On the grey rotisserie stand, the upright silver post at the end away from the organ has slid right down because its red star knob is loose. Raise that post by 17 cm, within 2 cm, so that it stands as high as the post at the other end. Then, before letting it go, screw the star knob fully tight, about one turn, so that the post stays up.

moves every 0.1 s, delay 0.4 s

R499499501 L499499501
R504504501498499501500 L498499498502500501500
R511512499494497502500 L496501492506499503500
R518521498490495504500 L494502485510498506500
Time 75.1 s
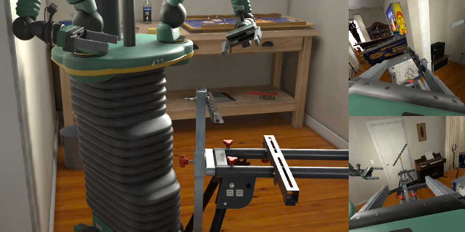C521 R453570587599514491491500400110e400494633 L555584639480520404413541527110e536499710

R524529497487494506500 L491504479514497508500
R528534497485493507500 L489505476516495509500
R528536497484493508500 L488505476517493509500
R527537498484494509500 L486505478516492508500
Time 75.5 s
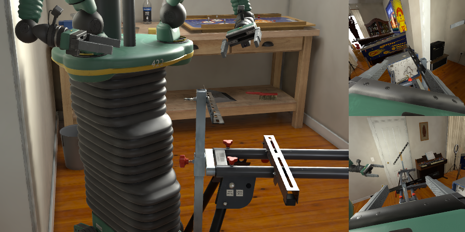C521 R456573587599516493494494400110e399495631 L555585637480525405411536528110e534498710

R526537500484494509500 L486504479515490507500
R525537501484494508500 L485504480514489507500
R524538501483494507500 L484505481514488506500
R517529502487496506500 L487503487510490504500
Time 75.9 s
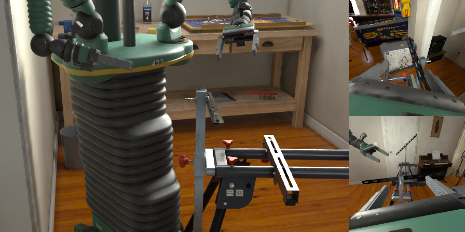C521 R468588585597524499506472404110e396501621 L550587626483544412405517527110e524494707

R507512502 L494501495e496498505
L499499501e505500507
R501498502500500501500 Le508501507
R501498502 L501498503500500500500e508500507
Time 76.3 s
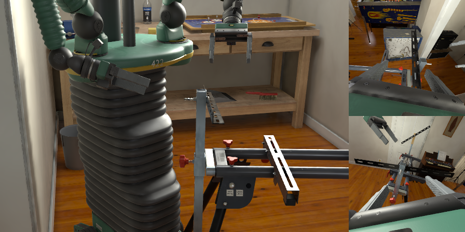C521 R479605585594533501518452414110e395509609 L544590617491560420401503514110e514491707

Le508501507
Le509501508
L499499501e511502509
Le513503510
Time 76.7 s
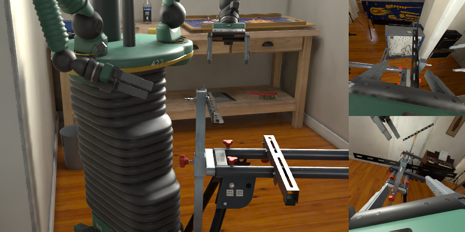C521 R480606585594535501519450416110e396510607 L543590616493561421401502511110e514490709

Le514504512
Le516505514
Le520506517
Le524509520
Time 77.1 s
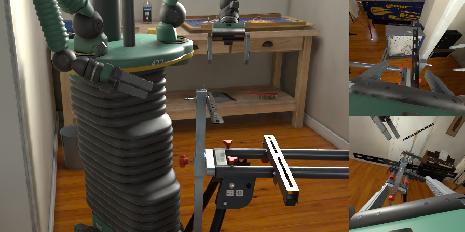C521 R480606585594535500519450416110e396510607 L543590616493562422401502511110e517491713

L500499502e527512523
R500499502500500500462 L500499502500500501462e529515523
R506510502495498501500 L495500496503495502500e522512513
R514527502488495502500 L487503489508489503500e515508498
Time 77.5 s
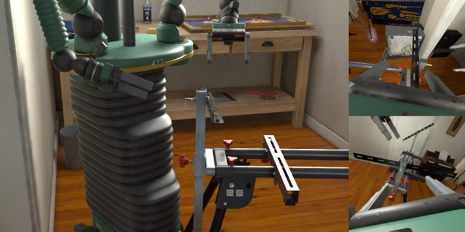C521 R480606585594535501519450416110e396510607 L543590616493562421401502511110e523493719

R516537502484493502500 L479506485510486504500e525515492
R513540502483494501500 L478505483509484503500e519511482
R511538503482495500500 L480505484508482502500e501500469
R509536505482495499500 L479505487508481502500
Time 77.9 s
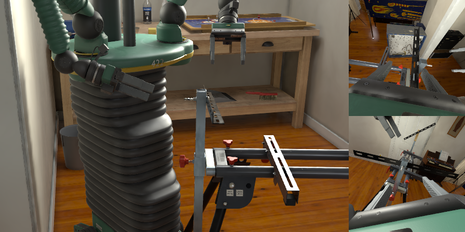C521 R482610585593536501522446419086e395511606 L542591615495564423400500506080e534498727

R506535505482495497500 L478505489506481502500
R506534506482495496500 L478505490505481501500
R506532506482496496500 L479505490504481500500
R505531506482496496500 L479505490503481499500
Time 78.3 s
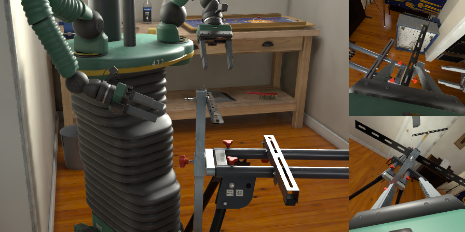C521 R488627586593536500528427437072e392529593 L533594607509574433402496482072e540501720

R504530506482496495500 L479505491502480499500
R503529507483496495500 L479505492501480499500
R503528507483496495500 L480505493501481499500
R503526507483496494500 L481505494501481498500
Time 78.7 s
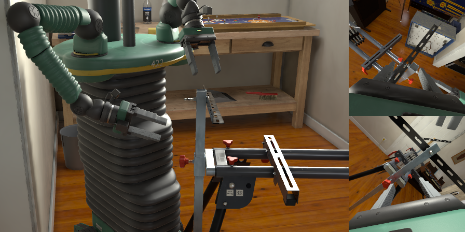C521 R491642588596529497526412460072e388550586 L524597602526578443411497455072e534499703

R502524506483497494500 L481505494500481498500
R501523506483497494500 L482505494500481498500
R501521506483497494500 L484506495499481498500
R502518506483497494500 L487506495499481497500
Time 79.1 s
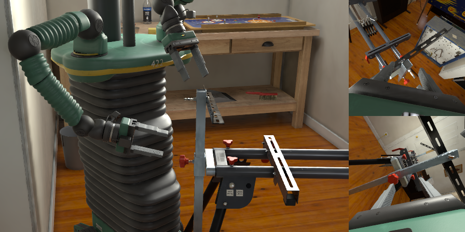C521 R492655590598520497519403485072e387570585 L516599598542579455428499431072e528503684

R501514506484498494500 L491506495498482497500
R500510505486498495500 L494505496498484498500
R500507504489499496500 L496504498498488499500
R501504503491499497500 L498503499499491499500
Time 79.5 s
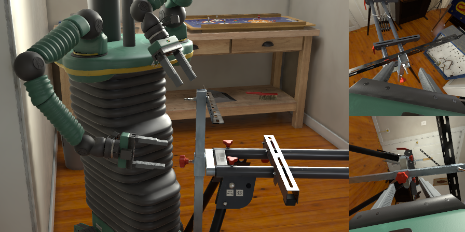C521 R493665592600509497509401511072e389587588 L508602595555577469450501413072e519512668

R501501503494499498500 L500501500499495499500
hold
R500499501
hold
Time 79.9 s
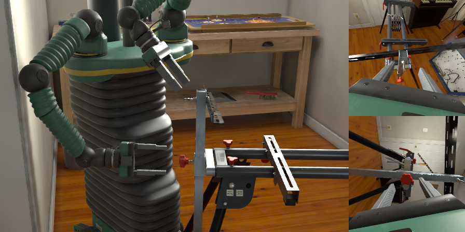C521 R493669594600501499501405530072e390597591 L506605592563575481470500405072e512519659

hold
hold
R500498501
R500497502 L500497502
